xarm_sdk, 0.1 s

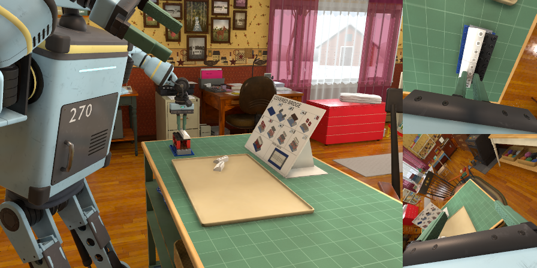R 457 -255 511, 74 39 -54, 20 -90 -39, 110. L 114 665 109, -1 -1 -100, -85 -52 2, 15. Base. Camera 693 -797 501, -30 92 -26, 95 31 0
right.set_servo_cartesian([457.1, -254.5, 511.3, -144.5, -48.3, -15.7])
right.set_gripper_position(850)
left.set_servo_cartesian([114.4, 664.9, 108.6, 179.0, -0.2, -58.4])
left.set_gripper_position(114)
base.move(0.0, 0.0, 0.0)

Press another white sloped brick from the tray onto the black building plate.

right.set_servo_cartesian([457.3, -254.5, 510.8, -144.5, -48.2, -15.7])
left.set_servo_cartesian([116.6, 662.7, 116.1, 178.9, -0.2, -58.1])
base.move(0.0, -0.1, 0.0)
